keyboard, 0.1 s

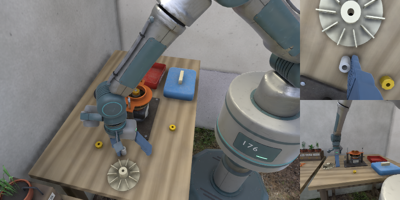R -100 604 374, 1 100 0, -100 1 8, 90. Base. Camera 620, 0 69 72, 100 0 0

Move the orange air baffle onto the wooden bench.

> r5
